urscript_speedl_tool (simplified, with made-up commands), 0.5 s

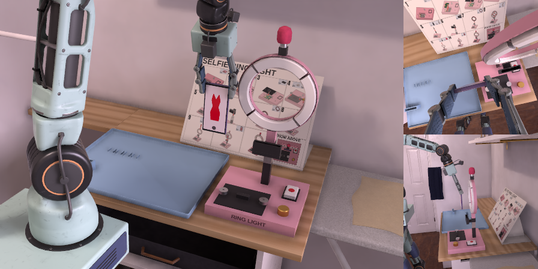R 63 438 1132, 12 94 32, 94 0 -35, 66. Base. Camera 754, 2 45 89, 100 -5 0

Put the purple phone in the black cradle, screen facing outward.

speedl(in_tool([0.005, 0.229, -0.017, 0.00, 0.00, 0.00]), a=5)
rq_move(150)
set_base([0.000, 0.000, 0.000])
